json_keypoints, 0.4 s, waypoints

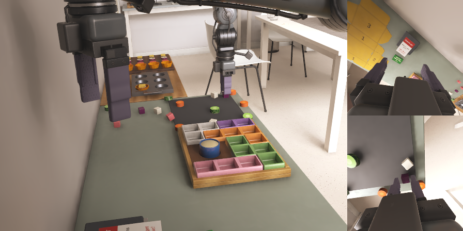R -177 -462 39, 0 0 -100, -25 -97 0, 31. L 394 187 337, 5 4 -100, 22 -98 -3, 94. Base. Camera 462 658 517, -32 -86 -41, -93 37 -7
{"right": {"points": [-176.7, -461.7, 159.1, -170.6, -436.7, 39.2, -183.2, -486.4, 39.1]}, "left": {"points": [388.0, 181.7, 456.7, 406.0, 131.2, 335.1, 381.4, 242.4, 338.7]}, "base": [0.0, 0.0, 0.000]}

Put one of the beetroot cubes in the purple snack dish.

{"right": {"points": [-176.6, -461.3, 149.8, -171.5, -439.4, 29.7, -182.4, -483.3, 29.8]}, "left": {"points": [388.0, 181.6, 456.7, 406.0, 131.0, 335.2, 381.4, 242.3, 338.7]}, "base": [-0.2, -0.1, 0.000]}
